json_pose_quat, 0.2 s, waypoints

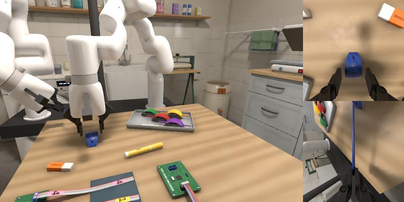R 340 -131 85, -34 62 -71, 36 -61 -71, 6. L 484 5 52, 0 0 -100, 11 -99 0, 54. Camera 1013 92 309, -93 21 -32, 22 98 0
{"right": {"position": [0.340, -0.131, 0.085], "rotation": [0.371, -0.893, -0.236, 0.091], "gripper": 0.006}, "left": {"position": [0.484, 0.005, 0.052], "rotation": [0.001, -0.999, -0.054, -0.001], "gripper": 0.054}}

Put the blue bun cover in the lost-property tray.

{"right": {"gripper": 0.000}, "left": {"position": [0.484, 0.005, 0.045]}}
